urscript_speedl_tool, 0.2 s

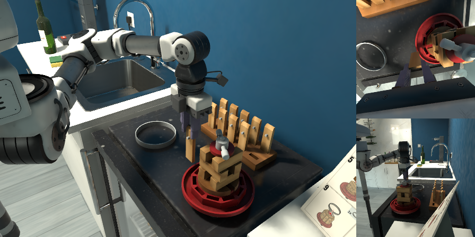R 30 409 579, 1 100 0, 57 0 -82, 29. Base. Camera 568, 0 54 84, 100 0 0

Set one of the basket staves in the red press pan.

speedl(in_tool([-0.192, 0.117, -0.006, 0.00, 0.00, 0.00]), a=5)
rq_move(212)
set_base([0.000, 0.000, 0.00])
